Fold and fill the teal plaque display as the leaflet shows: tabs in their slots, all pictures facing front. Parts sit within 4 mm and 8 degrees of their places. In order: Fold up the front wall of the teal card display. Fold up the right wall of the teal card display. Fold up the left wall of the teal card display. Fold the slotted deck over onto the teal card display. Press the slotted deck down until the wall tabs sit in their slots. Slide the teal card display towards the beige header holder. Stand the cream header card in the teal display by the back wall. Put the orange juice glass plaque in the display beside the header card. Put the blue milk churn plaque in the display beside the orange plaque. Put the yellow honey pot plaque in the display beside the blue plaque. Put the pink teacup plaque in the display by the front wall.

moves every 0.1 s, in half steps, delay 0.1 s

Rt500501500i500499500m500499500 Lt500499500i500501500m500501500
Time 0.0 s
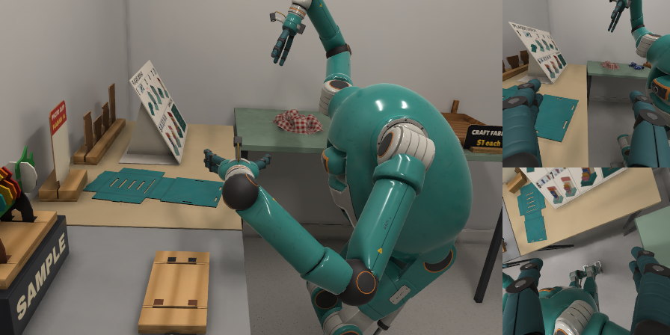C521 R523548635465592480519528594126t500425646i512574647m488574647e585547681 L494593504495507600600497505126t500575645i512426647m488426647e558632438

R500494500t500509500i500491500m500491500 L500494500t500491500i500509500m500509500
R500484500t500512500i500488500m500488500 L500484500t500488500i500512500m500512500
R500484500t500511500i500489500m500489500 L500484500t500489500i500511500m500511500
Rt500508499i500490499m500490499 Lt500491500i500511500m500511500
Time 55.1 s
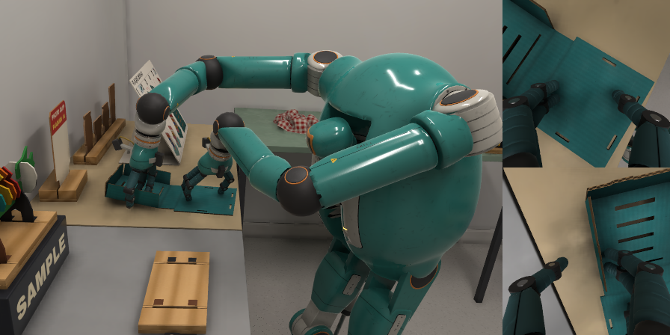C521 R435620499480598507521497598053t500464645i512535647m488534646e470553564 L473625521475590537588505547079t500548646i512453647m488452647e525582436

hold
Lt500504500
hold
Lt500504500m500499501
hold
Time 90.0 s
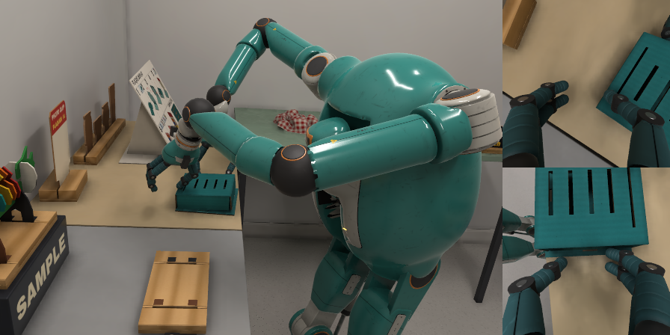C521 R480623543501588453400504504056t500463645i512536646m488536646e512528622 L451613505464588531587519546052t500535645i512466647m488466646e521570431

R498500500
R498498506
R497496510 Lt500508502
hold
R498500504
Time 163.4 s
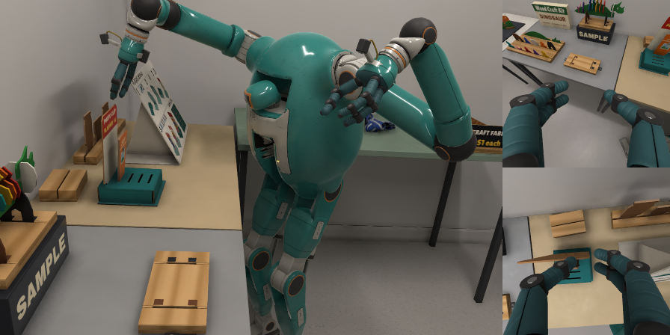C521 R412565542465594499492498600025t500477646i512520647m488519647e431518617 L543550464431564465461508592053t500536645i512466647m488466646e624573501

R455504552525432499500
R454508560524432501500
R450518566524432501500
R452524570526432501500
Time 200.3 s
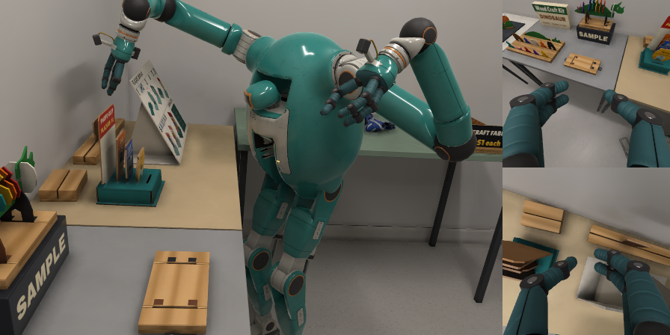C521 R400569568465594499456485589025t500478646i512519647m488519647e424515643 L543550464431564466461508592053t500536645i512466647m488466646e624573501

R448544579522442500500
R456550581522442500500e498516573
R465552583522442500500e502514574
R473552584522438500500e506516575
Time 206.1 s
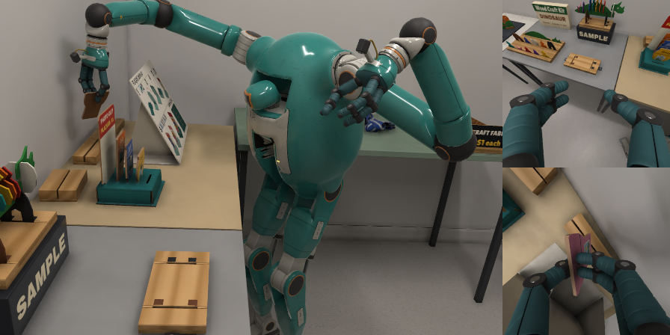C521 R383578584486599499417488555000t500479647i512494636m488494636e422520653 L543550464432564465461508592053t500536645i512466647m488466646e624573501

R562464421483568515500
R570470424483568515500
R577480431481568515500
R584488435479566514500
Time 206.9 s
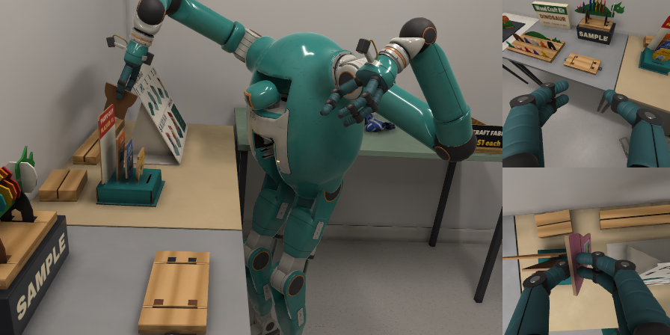C521 R416569554463593498503503600000t500479647i512494636m488494636e430508629 L543550464432564465461508592053t500536645i512466647m488466646e624573501

R591534461469562514500
R587542462469562512500
R577546460467562512500
R565548460463560513500
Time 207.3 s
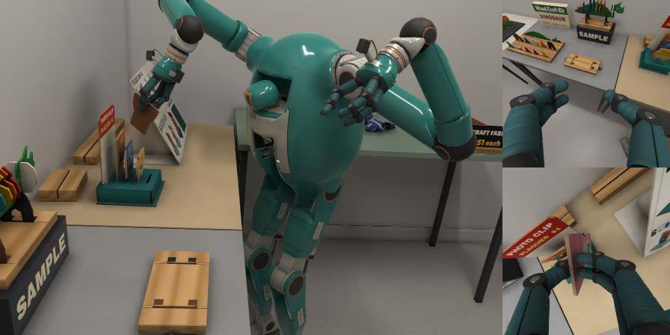C521 R435577545453588498545526586000t500479647i512494636m488494636e438506615 L543550464431564465461508592053t500536645i512466647m488466646e624573501

R553550457461560513500
R543550456461558513500
R532552451459556512500
R520550449457554512500
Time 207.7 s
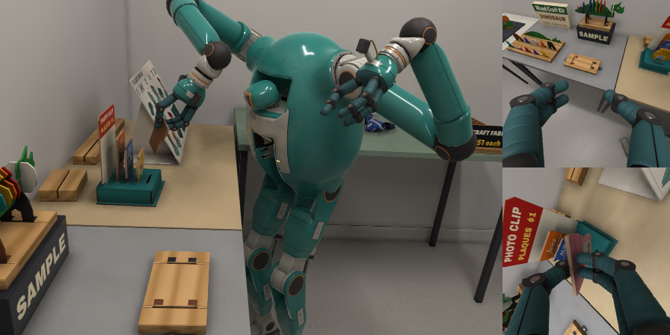C521 R447587536443582497571551548000t500479647i512494636m488494636e448511599 L543550464432564465461508592053t500536645i512466647m488466646e624573501

R506546456463546511500
R496540467472534509500e529534465
R492526480483518505500
R489514494494506501500
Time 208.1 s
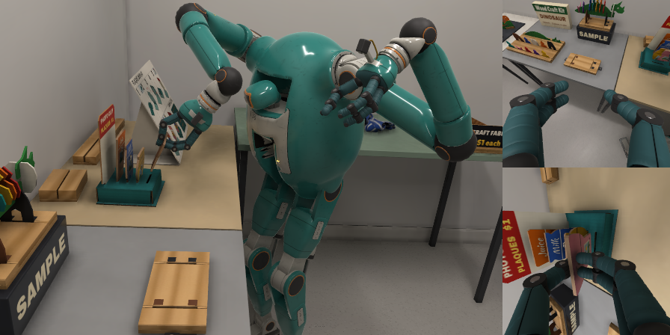C521 R449597527436576497576564507000t500479647i512494636m488494636e456520588 L543550464432564465461508592053t500536645i512466647m488466646e624573501

R492506500
R498502502500500500500
R500500500
hold
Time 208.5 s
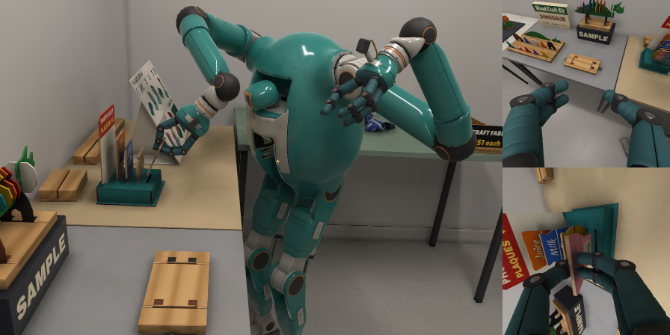C521 R448599526435576497576565502000t500479647i512494636m488494636e456522588 L543550464431564465461508592053t500536645i512466647m488466646e624573501

hold
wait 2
R496508499
R492516500500502500500
R492518500502502502500
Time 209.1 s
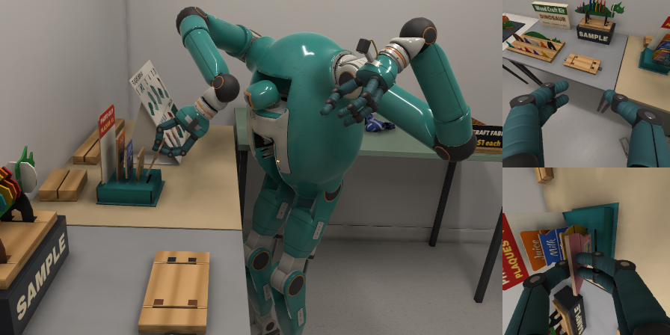C521 R447601526435576497576565502000t500479647i512494636m488494636e456522588 L543550464431564465461508592053t500536645i512466647m488466646e624573501

R492516500
R498514500
R504508501
R506504501
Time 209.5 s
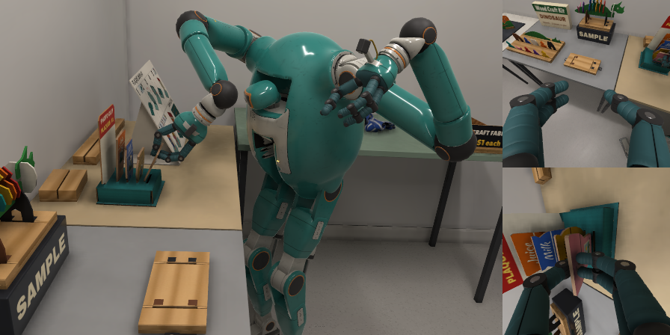C521 R446604526434575498575566502000t500479647i512494636m488494636e456525587 L543550464431564465461508592053t500536645i512466647m488466646e624573501

R506504501
R506504499
R506502499500500498500
R500500500499500494500
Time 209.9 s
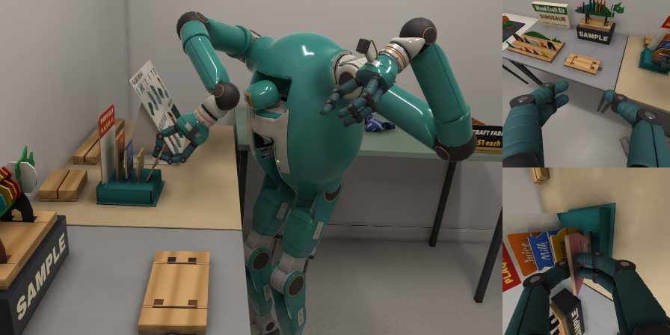C521 R448605526434575498575566502000t500479647i512494636m488494636e456525586 L543550464431564465461508592053t500536645i512466647m488466646e624573501

R494496501501500486500
R486494499500500478500
R480492500499500471500
R476494499500500467500
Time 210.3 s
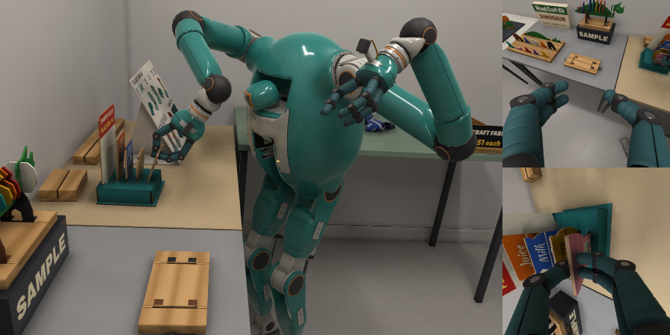C521 R446604526444583498583556502000t500479647i512494636m488494636e453525589 L543550464431564465461508592053t500536645i512466647m488466646e624573501

R476496499502500468500
R476500499501500472500
R480504500501500476500t500504497i500498497m500498497
R488504500501500486500
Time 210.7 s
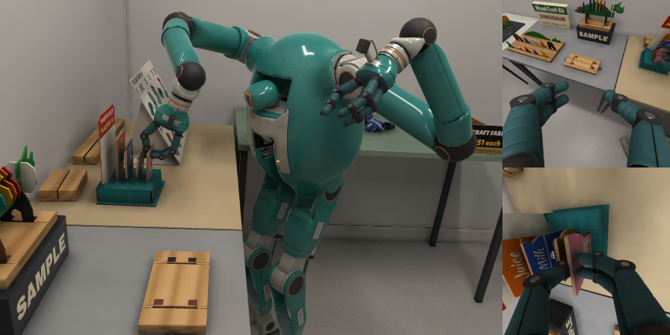C521 R442603526465594499594535503000t500479647i512494636m488494636e445527595 L543550464431564465461508592053t500536645i512466647m488466646e624573501

Ri500497497m500497497
Rt500507496i500496496m500496496
Rt500510496i500495496m500495496
Rt500512496i500494497m500494496
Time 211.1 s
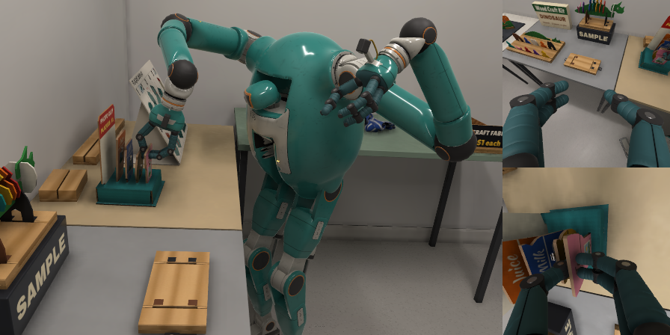C521 R441604526468595499595532503000t500478645i512494634m488494634e443528596 L543550464431564465461508592053t500536645i512466647m488466646e624573501

hold
hold
Rt500508499i500499501m500499501
Rt500512497i500499501m500498501
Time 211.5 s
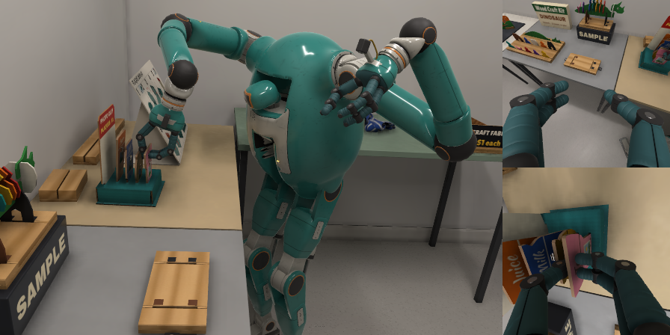C521 R441604526468595499595532503000t500478646i512493634m488494634e443528596 L543550464431564465461508592053t500536645i512466647m488466646e624573501

Rm500497501
R500502500t500512497i500497499m500496499
R500514500500502502500i500495497m500494497
R500528500501502504500t500511497i500493495m500493495
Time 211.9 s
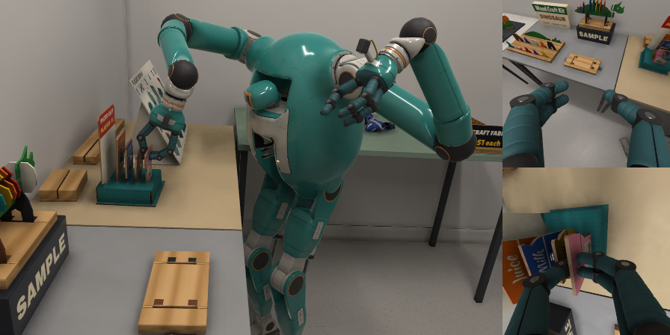C521 R441604526468595499595532503000t500479647i512495636m488495637e443528596 L543550464431564465461508592053t500536645i512466647m488466646e624573501

R500534500501502506500
R498532500
R500522500499500504500
R500512500500500502500
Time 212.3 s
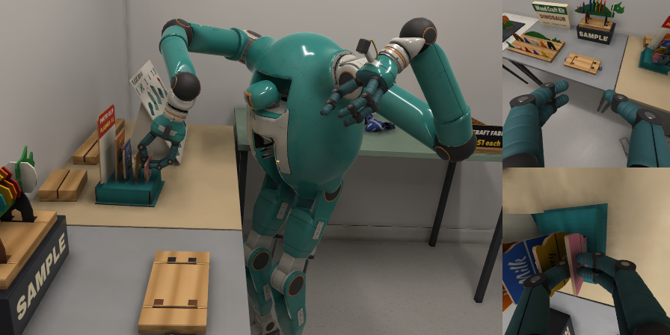C521 R441611526465594500594535501000t500479647i512495636m488495637e444532595 L543550464431564465461508592053t500536645i512466647m488466646e624573501

hold
R500504502
hold
hold
hold
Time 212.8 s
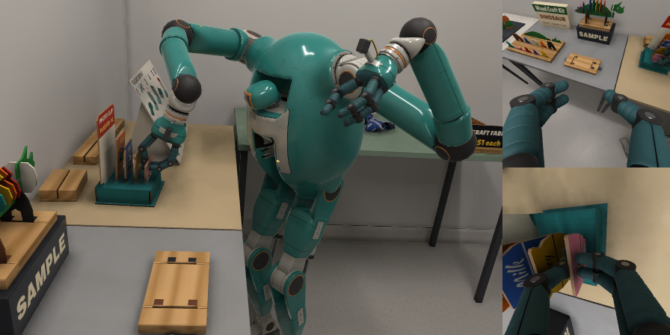C521 R441612526464593500593536501000t500479647i512494635m488494636e444532594 L543550464431564465461508592053t500536645i512466647m488466646e624573501

R498502500
R498500500
hold
Rt500503497i500498498
Rt500502497i500497497
Ri500496496
Rt500507497i500496497m500496497
Rt500511497i500496498m500497498
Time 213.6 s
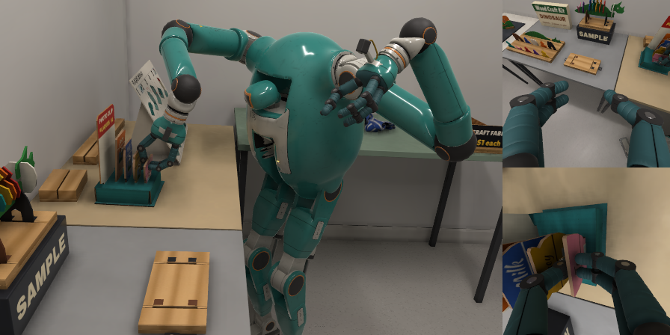C521 R441612526465594500594535501000t500476646i512493634m488493635e444532594 L543550464431564465461508592053t500536645i512466647m488466646e624573501

Rt500510496i500504503m500506504
Rt500510497i500508505m500508505
Ri500508505m500508505
Rt500509497i500508504m500508504
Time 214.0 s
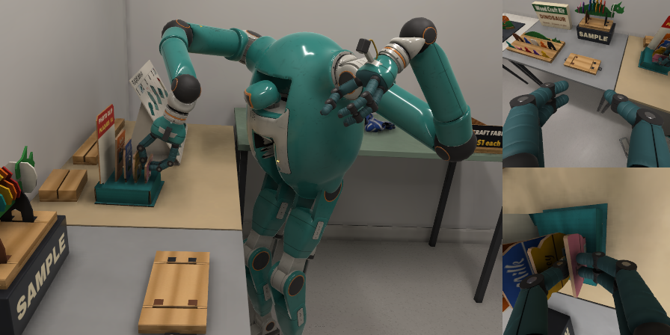C521 R441612526465594500594535501000t500480645i512497636m488497638e444532594 L543550464431564465461508592053t500536645i512466647m488466646e624573501

Rt500506497i500508504m500509504
Rt500502498i500509504m500509504
Rt500495501i500509504m500509504
Rt500488503i500509504m500509504
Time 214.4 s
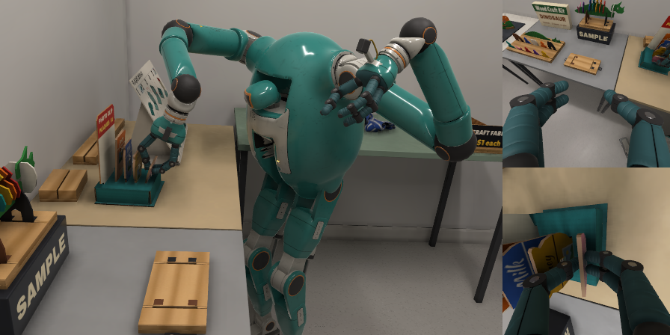C521 R441612526465594500594535501005t500486642i512507641m488507643e444532594 L543550464431564465461508592053t500536645i512466647m488466646e624573501

Ri500509503m500509503
Rt500495502i500508503m500507502
Rt500501501
Rm500502500
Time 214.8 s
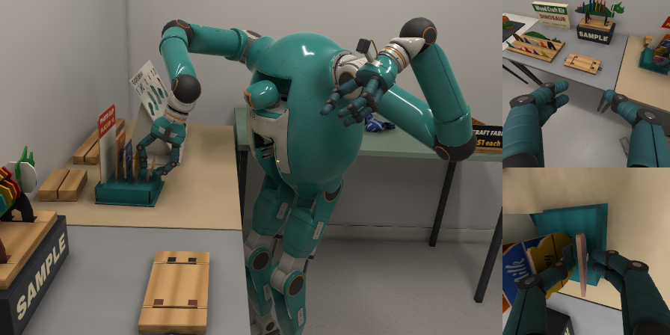C521 R441612526465594500594535501025t500475645i512517645m488517647e444532594 L543550464431564465461508592053t500536645i512466647m488466646e624573501

Rt500502500i500501500
R500498500
R500488500
R502472498
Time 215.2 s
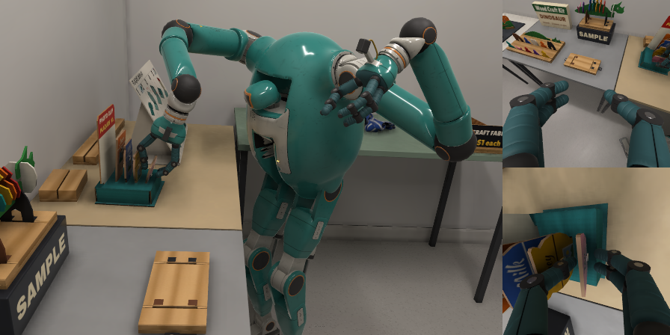C521 R441612526465594500594535501025t500477646i512520646m488519647e444532594 L543550464431564465461508592053t500536645i512466647m488466646e624573501

R502454498
R502442498
R512436500
R526434501
